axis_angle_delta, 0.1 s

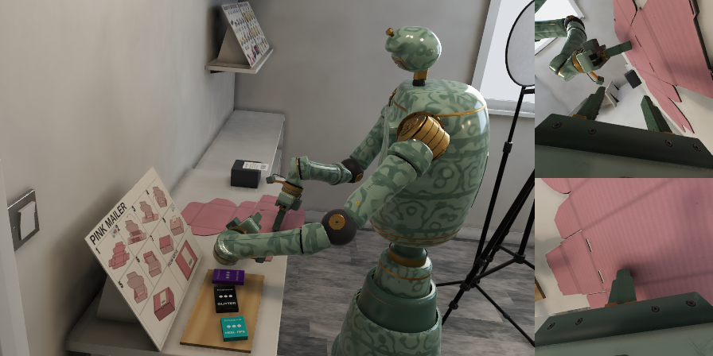R 444 75 819, 27 26 -93, -10 -95 -30, 0. L 511 208 887, -4 -99 -13, 72 6 -69, 64. Base. Camera 269 1468 1551, 14 -92 -37, -98 -18 7

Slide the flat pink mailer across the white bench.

right position: -2.1 -0.3 -0.3; rotation: -0.43 0.90 0.04 0.5; gripper: 0.0
left position: 0.0 0.0 0.0; rotation: 0.55 -0.20 0.81 0.2
base: 0.0 0.0 0.0
